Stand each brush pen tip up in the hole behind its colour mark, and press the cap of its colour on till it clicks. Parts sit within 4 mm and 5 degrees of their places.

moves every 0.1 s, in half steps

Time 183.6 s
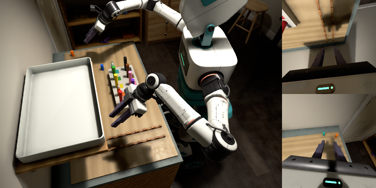C550 R415681509432573507507497600039e515648556 L468684366434573482526500403039e560647321

R410516552499512510500
R412526552499512508500
R416538548501512510500e477520470
R424552543501512510500e475526468
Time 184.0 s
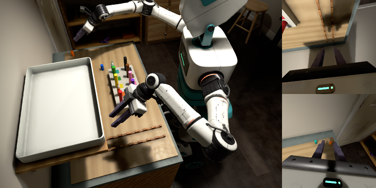C550 R397688521429569514517498599039e510652550 L468684366434573482526500403039e560647321

R437568534499512510500e480534474
R452584524499512510500
R463586517499510508500
R469582513499506506500
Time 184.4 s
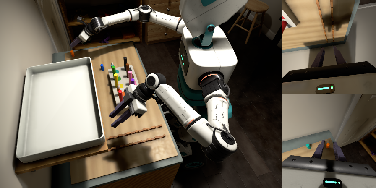C550 R387706527427565519525500597039e506660545 L468684366434573482526500403039e560647321

R477564508
R484544505500502502500
R492522501
hold
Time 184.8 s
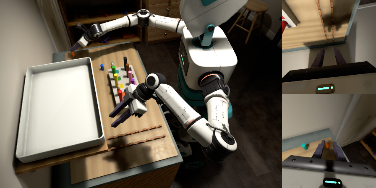C550 R384714528426564520526500597039e504666542 L468684366434573482526500403039e560647321

hold
hold
R492518501
R482536502
R480544502
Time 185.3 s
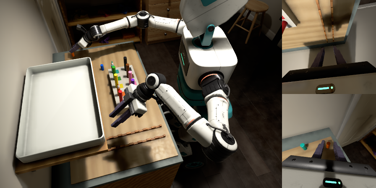C550 R382718529426565520526500597039e503668539 L468684366434573482526500403039e560647321

R482538504
R486530501
R490520501
R496510502
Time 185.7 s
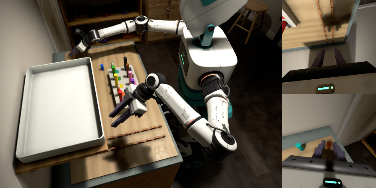C550 R379725529426564520526500597039e501673533 L468684366434573482526500403039e560647321

hold
R500500500
R500500498502498500461
hold
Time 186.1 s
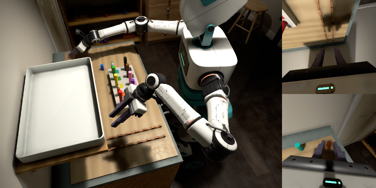C550 R379725529426564520526500597039e501673533 L468684366434573482526500403039e560647321

R500500500500500500500
hold
hold
hold
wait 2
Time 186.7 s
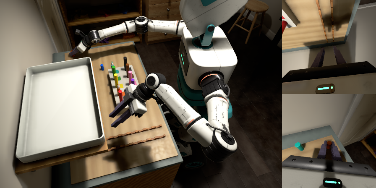C550 R379725529426564520526500597018e501673533 L468684366434573482526500403039e560647321

R500484500
R502468498
R515452485
R531444467500498500500
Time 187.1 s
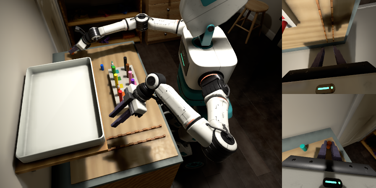C550 R381717526426564520525500597018e502670536 L468684366434573482526500403039e560647321

R550448449500494500500
R562456434500490498500
R568466428500488496500
R567470424500486496500
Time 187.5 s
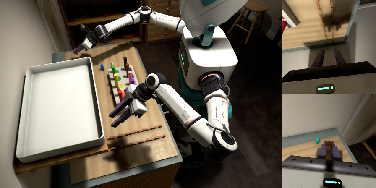C550 R394708512425565514518500598018e506663545 L468684366434573482526500403039e560647321

R569474423500486498500e512474521
R571476423500488498500
R571476423500488498500
R569478423500486498500
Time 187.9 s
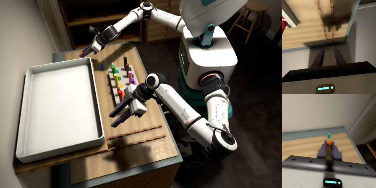C550 R409702495424565506508500600018e508658549 L468684366434573482526500403039e560647321

R569480423500486498500
R571478421500486498500
R571476421500486498500e499476488
R571478421500488498500e496476480
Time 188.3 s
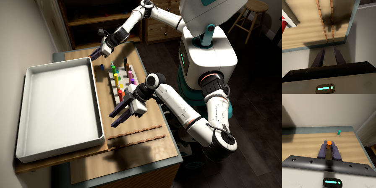C550 R424697478424565499498500600018e508654547 L468684366434573482526500403039e560647321

R569480423500488500500e494480474
R569480423500486500500e493480472
R569476423500486500500
R571476421500488500500
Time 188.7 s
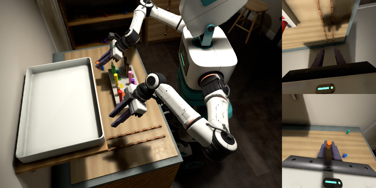C550 R440692460424565491488499599018e506649541 L468684366434573482526500403039e560647321

R571478423500488500500
R571480423498486500500
R569480423498486500500
R569482423500488500500e495474444
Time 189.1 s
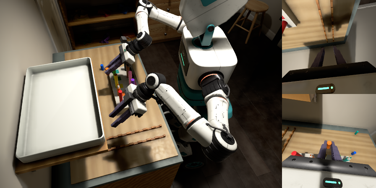C550 R453688445425564484479500598018e504646531 L468684366434573482526500403039e560647321

R566486426500490500500
R560492434500492500500
R546502450
R531508467
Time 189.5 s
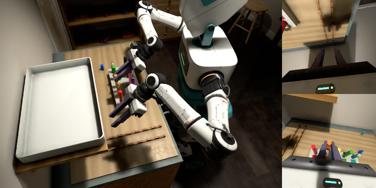C550 R466687430426564480474500597018e503642518 L468684366434573482526500403039e560647321

R515508485
R504504496
hold
hold
R498514502
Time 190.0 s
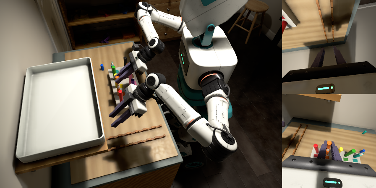C550 R468687429426564480474500597018e503642516 L468684366434573482526500403039e560647321

R498528504
R498536502
R500536500
R502532500
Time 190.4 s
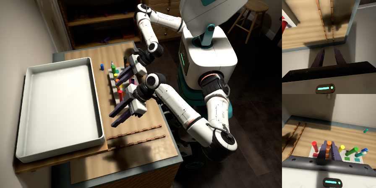C550 R467695429426565480474500597018e502645516 L468684366434573482526500403039e560647321

R502524500
R500522500
R500520500
R500524500
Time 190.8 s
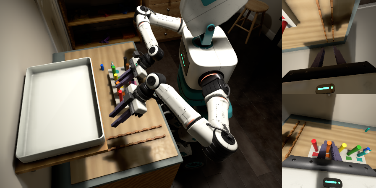C550 R467698429426564480474500597018e501648516 L468684366434573482526500403039e560647321

R500530500
R500530502
hold
R500520502
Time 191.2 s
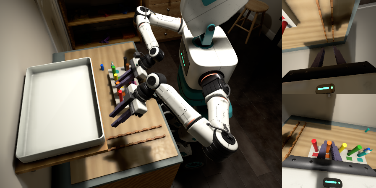C550 R467698429424562479474500597019e501648516 L469684366434573482526500403039e560647321

R500508502503500494521e502492502
R500506502
hold
hold
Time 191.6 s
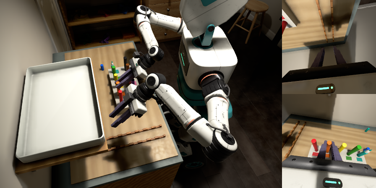C550 R467698429425563480474500597019e501647516 L468684366434573482526500403039e560647321

R498502500
hold
R500498500
hold
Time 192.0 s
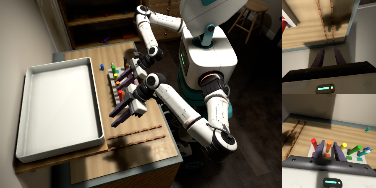C550 R467699429426564480474500597040e501647516 L468684366434573482526500403039e560647321

hold
hold
R500474500
R500452500
R500452500
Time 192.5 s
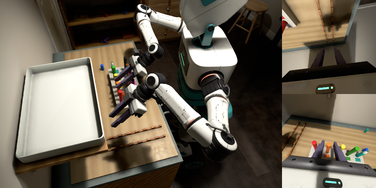C550 R467693429426564480474500597040e502645516 L468684366434573482526500403039e560647321

R502464500
R500482500
R500494500
hold
R500500500500500500461
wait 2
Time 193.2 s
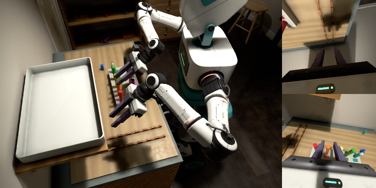C550 R468689429426564480474500597040e503642516 L468684366434573482526500403039e560647321

hold
hold
hold
hold
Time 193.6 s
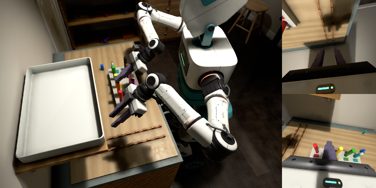C550 R468689429426564480474500597000e503642516 L468684366434573482526500403039e560647321

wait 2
R500508500
R500516500
R500520500
R500522500
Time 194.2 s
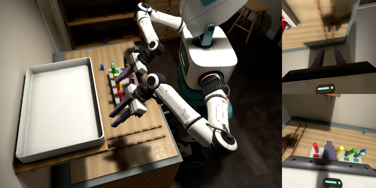C550 R467690429426564480474500597000e502644516 L468684366434573482526500403039e560647321

R502530502
R502536502
R500538502
hold
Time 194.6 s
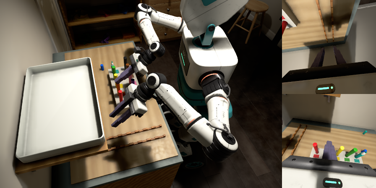C550 R467691429424561479474501597000e502644516 L469684366434573482526500403039e560647321

hold
R502518504
R502500504
R498488502
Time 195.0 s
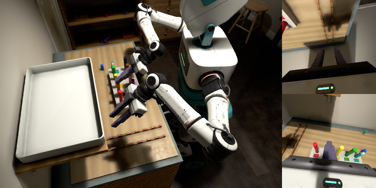C550 R468691429425563480474500597000e502644516 L468685366434573482526500403039e560648321

R494476503
R476476520e505488528
R450486543500500500539e505496552
R431500559
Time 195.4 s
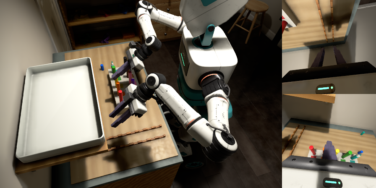C550 R462687434426564480474500597000e503642522 L468684366434573482526500403039e560647321

R423512563
R422520565
R422522565
R422522565
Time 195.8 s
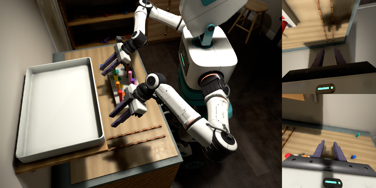C550 R445690449426564480474500597039e505648536 L468684366434573482526500403039e560647321

R421524563
R421526563e512520543
R422526565
R422524565
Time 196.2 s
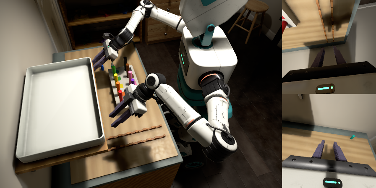C550 R430695461426564480474500597039e507653546 L468684366434573482526500403039e560647321

R422526565
R422526565
R423526563
R423524563
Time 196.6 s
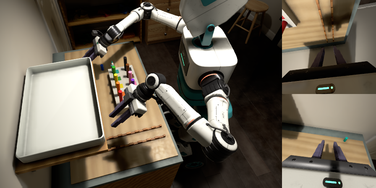C550 R411701478426564480474500597039e508659550 L468684366434573482526500403039e560647321

R423524563
R423528561
R423528561
R427530557
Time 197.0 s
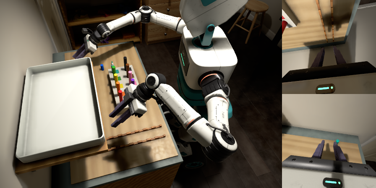C550 R394707492426564480474500597039e506664547 L468684366434573482526500403039e560647321

R434528548
R449526535
R466522521
R483512508
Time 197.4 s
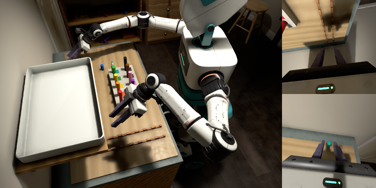C550 R384712500426564480474500597039e503669540 L468684366434573482526500403039e560647321

hold
hold
R500500500
R498504500
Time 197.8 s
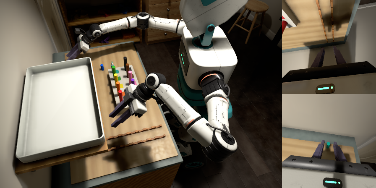C550 R382713501426564480474500597039e503669540 L468684366434573482526500403039e560647321

R492518497
R485536493
R481544494
R482540496
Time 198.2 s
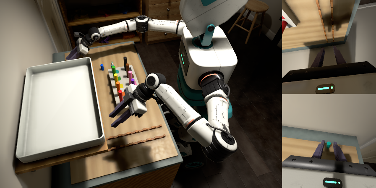C550 R379720500426564480474500597039e502673534 L468684366434573482526500403039e560647321

R488532495
R492522497
R496510498
hold
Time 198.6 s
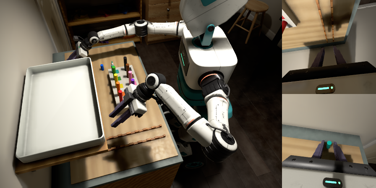C550 R377725499426564480474500597039e501676530 L468684366434573482526500403039e560647321

hold
R500500500500500500461
hold
hold
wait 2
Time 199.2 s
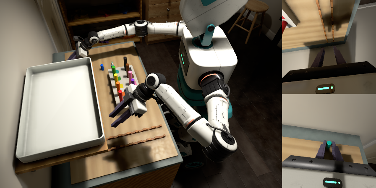C550 R377725499426564480474500597018e501676529 L468684366434573482526500403039e560647321

hold
R498500498
hold
hold
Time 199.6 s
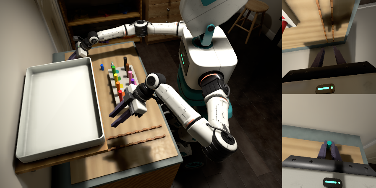C550 R377725499426564480474500597018e500676529 L468684366434573482526500403039e560647321

hold
R500484502
R504468500500498500500
R520450494502494498500
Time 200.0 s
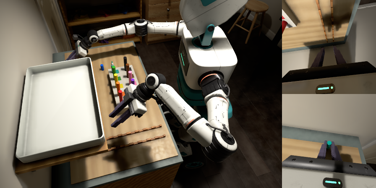C550 R377721499426564480474500596018e501674530 L468684366434573482526500403039e560647321

R537444489502488498500
R557444483502480496500
R572452477501470494500e524470568 Le500500500
R578456475501466492500
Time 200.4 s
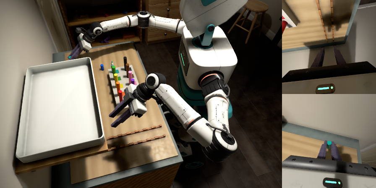C550 R389710495431566471460499592018e505667544 L468684366434573482526500403039e560647321

R582462474503464494500
R582464472502464496500
R582466472500464496500
R582468472500464496500
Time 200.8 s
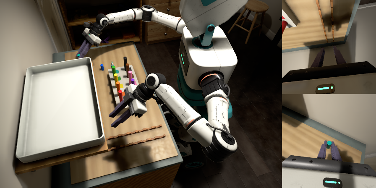C550 R406702490443569456438499579018e511665555 L468684366434573482526500403039e560647321

R584468472500464496500
R584468472498464498500
R584468472498464500500
R584470472496464500500
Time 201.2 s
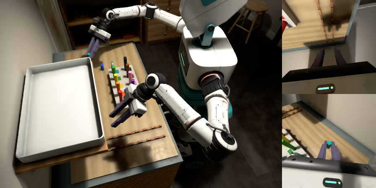C550 R424695484456569442420499560018e516665562 L468684366434573482526500403039e560647321

R584470472496464500500
R584472472494464501500
R584474472494464501500
R582478474494470501500
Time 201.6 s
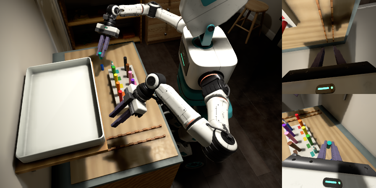C550 R443689477472566431407500537018e520666566 L468684366434573482526500403039e560647321

R578482475494476503500e518496518
R562492480496484500500e518500518
R541502488
R520506494
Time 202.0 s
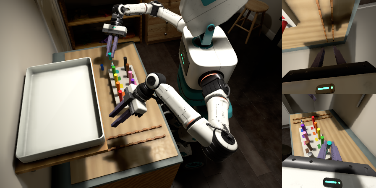C550 R456687473480564426403500526018e523666570 L468684366434573482526500403039e560647321

R506504497
hold
hold
R498512500
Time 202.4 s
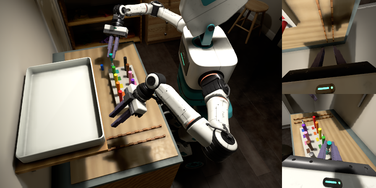C550 R457688472480564426403500526018e524666570 L468684366434573482526500403039e560647321

R498528500
R498536500500500502500
R500536500
R500532500
